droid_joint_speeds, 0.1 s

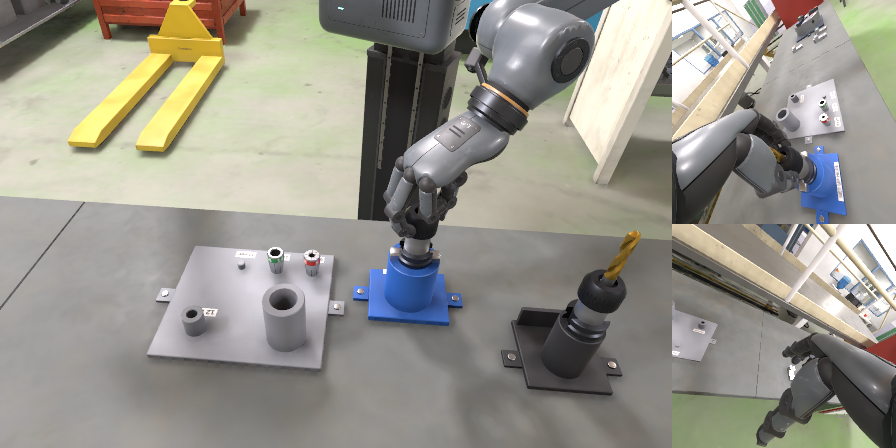R joints 61 72 -21 99 -108 96 -148, 561 -231 343, 0 0 -100, 100 0 0, 96, tips 17 -13 122, 29 106 124, 6 107 125, -18 107 121. L joints 109 95 -118 118 102 -32 3, 571 287 154, 0 0 -100, -83 56 0, 34, tips 17 -21 123, 26 -72 125, 6 -71 125, -13 -42 57. Torso joints 672. Base. Camera 1011 411 519, -66 -37 -65, -50 87 2

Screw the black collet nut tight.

[0.02, 0.01, 0.01, -0.02, 0.01, 0.02, -0.01, 0.00, 0.000, 0.000, 0.000, 0.000, 0.000, 0.000, 0.000, 0.000, 0.000, 0.000, 0.000, 0.000, -0.94, -0.24, 1.30, -0.74, 1.38, -0.98, -2.40, 0.80, 0.000, 0.000, 0.000, 0.000, 0.000, 0.000, 0.000, 0.000, 0.000, 0.000, 0.000, 0.000, -0.012, 0.000, 0.000, 0.00]
